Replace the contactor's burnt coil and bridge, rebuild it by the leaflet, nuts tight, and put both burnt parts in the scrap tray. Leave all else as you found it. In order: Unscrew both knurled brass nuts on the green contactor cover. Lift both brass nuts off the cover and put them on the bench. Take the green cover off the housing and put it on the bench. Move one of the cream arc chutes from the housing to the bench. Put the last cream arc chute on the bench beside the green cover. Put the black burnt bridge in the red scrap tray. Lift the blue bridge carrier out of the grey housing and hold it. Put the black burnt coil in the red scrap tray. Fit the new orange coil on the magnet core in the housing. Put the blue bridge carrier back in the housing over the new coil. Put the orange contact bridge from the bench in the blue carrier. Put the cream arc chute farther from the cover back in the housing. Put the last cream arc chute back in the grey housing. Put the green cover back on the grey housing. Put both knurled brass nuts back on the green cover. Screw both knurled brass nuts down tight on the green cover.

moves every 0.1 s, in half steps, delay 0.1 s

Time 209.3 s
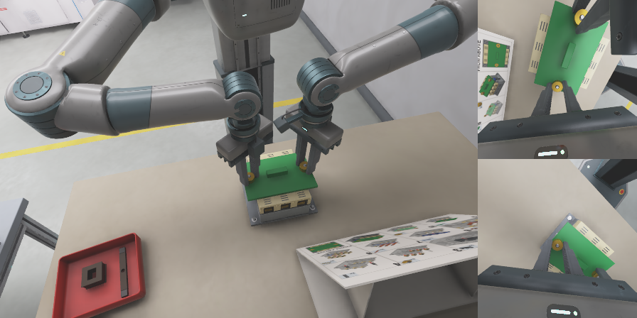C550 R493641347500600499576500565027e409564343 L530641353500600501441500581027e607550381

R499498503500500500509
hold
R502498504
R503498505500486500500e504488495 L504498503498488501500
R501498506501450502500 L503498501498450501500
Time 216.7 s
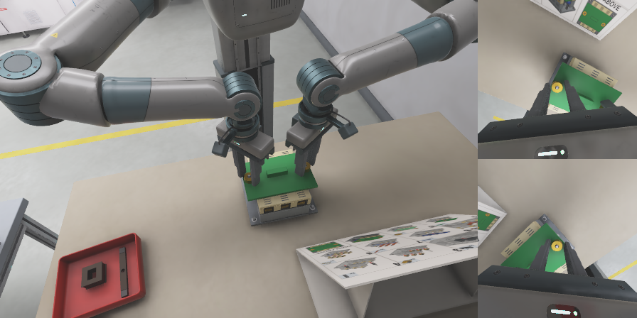C550 R492641347500600500418500557036e410553340 L530641353500600500436500423037e608559382

R501498502498366501500 L501498502498366501500
R501498502500366500500e509478495 L500498504498366501500e500522504
R499498503501366502500 L502498504498366501500
R501496502500366500500 L501498502500366500500
R502498504500366500500 L502498504500364500500
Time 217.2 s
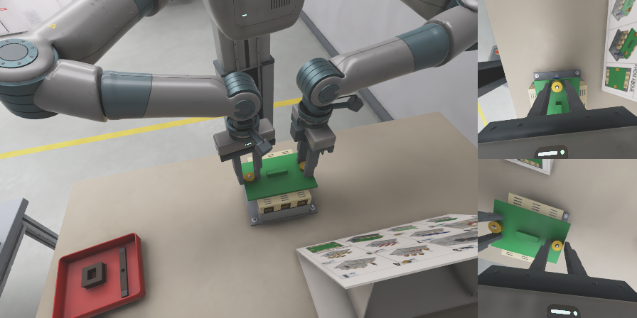C550 R492641347500600500409500459036e412548339 L530641353500600500533500406037e609563383

R502498504500368500500e509480495 L501498502500366500500
R501498502498398501500 L501498502500398500500
R501496502498442501500 L501500502500444500500
L502498504
R502498504500496500480 L500498504499496498479
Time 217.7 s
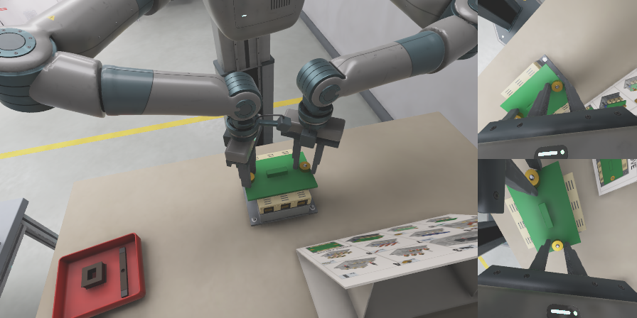C550 R492641347500600500471500404036e413545339 L530641353500600500593500463037e609569385

hold
hold
hold
hold
R502498504500532500500 L501498502500532500500
R502498504500574500500 L501498502500574500500
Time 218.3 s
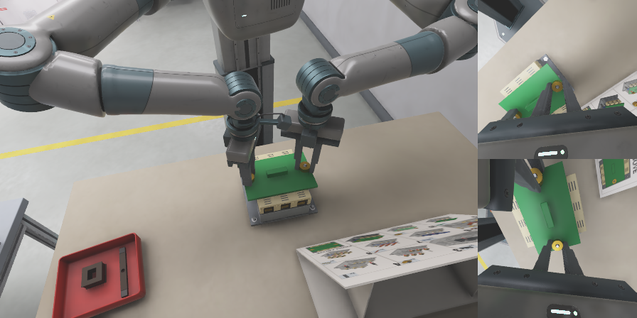C550 R492641347500600500473500404027e413544339 L530641353500600500593500464027e609569385

R502498504500608500500 L501498502500608500500
R502498504500624500500e498514501 L501498502500622500500
R501498502500628500500 L501498502500626500500
R501498502500628500500 L501498502500628500500
R501498502500628500500 L503498501500628500500
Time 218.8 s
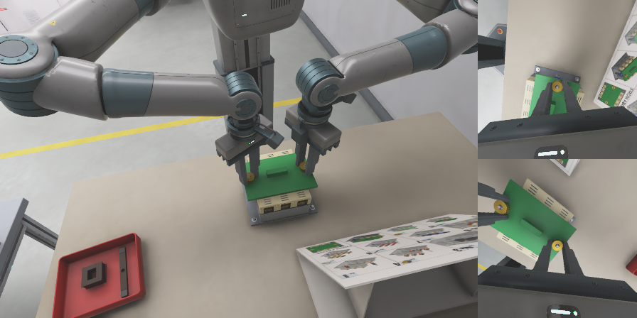C550 R492641347500600500415500448027e412547339 L530641353500600500544500410027e608564384

R499498503500628500500e493522504 L503498501500628500500
R499498503500628500500 L503498501500628500500
R499498503500628500500e495514503 L503498501500628500500
R499498503500628500500 L503498501500628500500
R499498503500628500500 L503498501500628500500
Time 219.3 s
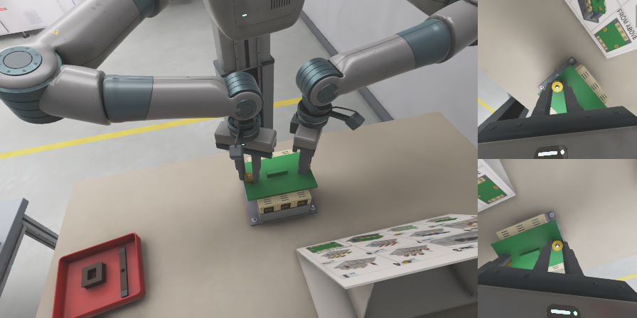C550 R493641347500600500409500542027e411552340 L530641353500600500450500413027e608559383

R499498503500628500500 L502498499500628500500
R497498504500628500500e496520505 L502498499500628500500
R497498504498628501500 L502498499499626498500e494474494
R497498504498628501500 L502498499497626499500
R497498504498628501500 L502498499497628499500
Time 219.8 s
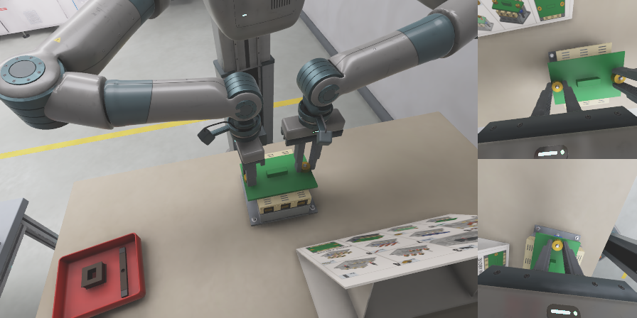C550 R493641347500600500485500599027e410556341 L530641354500600501400500494027e608555382

R497498504498628501500e497518504 L501498497498628501500
R497498504498598501500 L500498500500598500500
R498498505498556501500 L501498502500556500500
hold
hold
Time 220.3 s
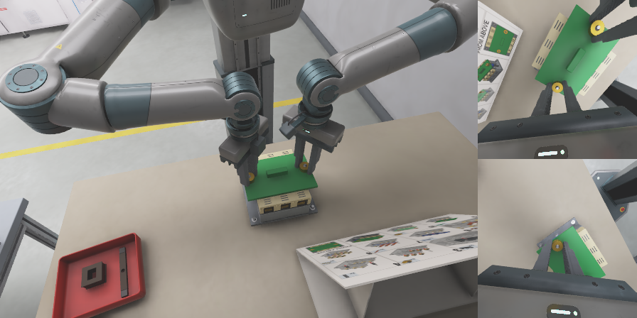C550 R492641347500600500560500580027e409560342 L530641353500600500425500567027e607551381

hold
R501498502500502500517 L502498504500502500518
hold
hold
hold
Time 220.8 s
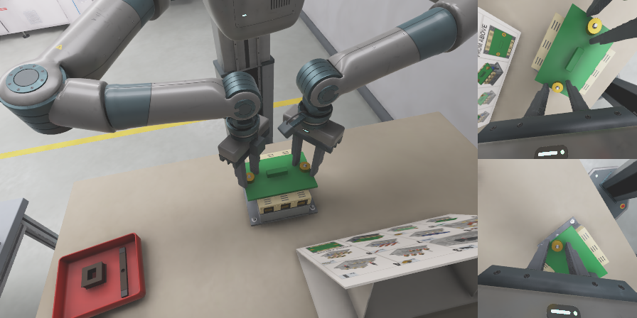C550 R492641347500600500562500578044e409560342 L530641353500600500427500568045e607551381

L501498502
R502480504 L501480502
R502456504 L501456502
R492442502 L510442506
R476444506 L524442512
R446446506 L551444523
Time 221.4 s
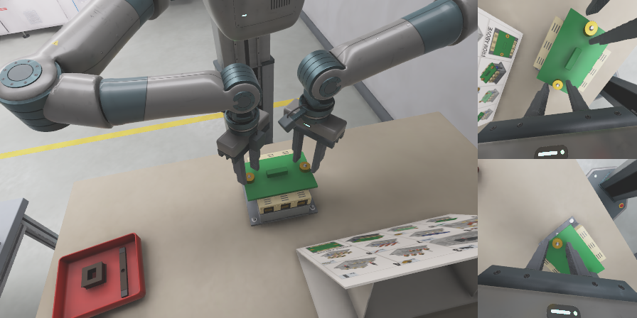C550 R492635347500600500562500578044e408557342 L530635353500600500427500569045e608548381

R418444507 L579442533
R397438507e396454555 L598440541
R389436509501500502540 L606438546500500500540
R391438508501500502540 L605438544500500500540
R396442508501500502540 L601442542500500500540
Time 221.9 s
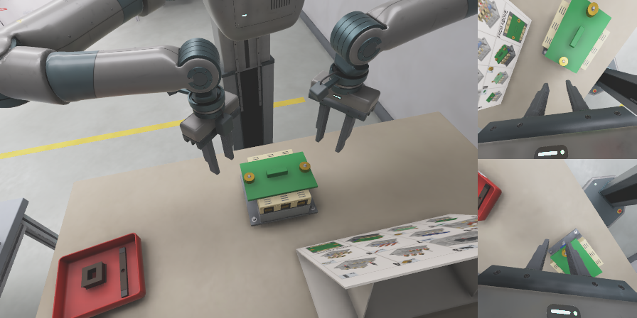C550 R474623348500600499562500578052e390548351 L547623359500600500427500569046e625539390

R413452507501500502517 L584452535502500499523
R435464505 L564464527e550474548
R462478504 L539478518
R482488500
R494494501500500500500
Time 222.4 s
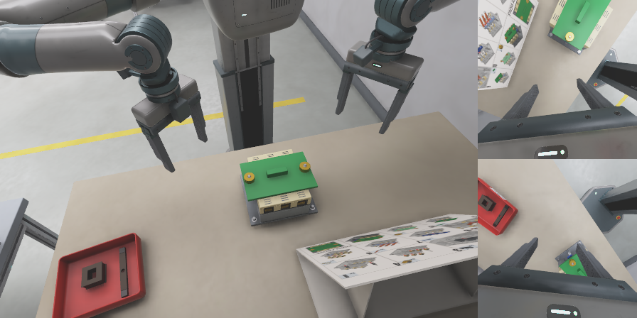C550 R456613349500600500562500578100e373544365 L564613366500600500427500569101e639533403

hold
hold
L502498504
R502498504
hold
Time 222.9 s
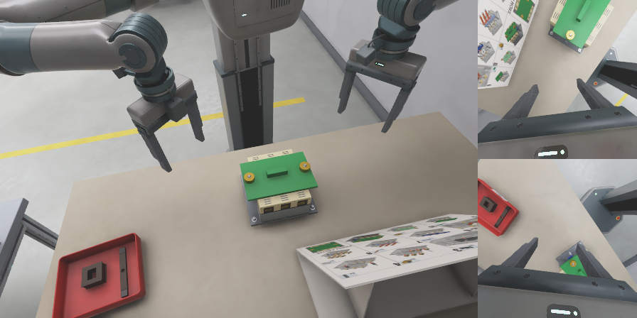C550 R455613349500600500562500578100e372543366 L564613366500600500427500569101e640532404

hold
hold
hold
hold
hold
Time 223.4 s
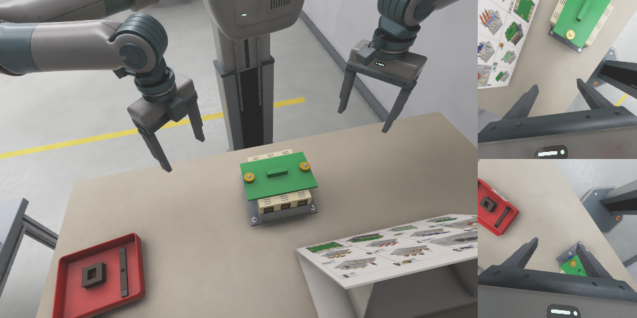C550 R456613349500600500562500578100e372543366 L564613366500600500427500569101e640532404

R502498504
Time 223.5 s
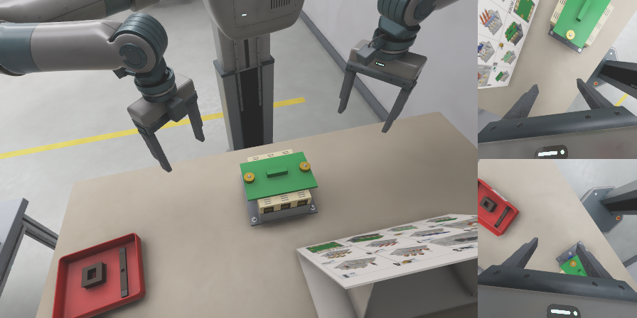C550 R456613349500600500562500578100e372543366 L564613366500600500427500569101e640532404

done
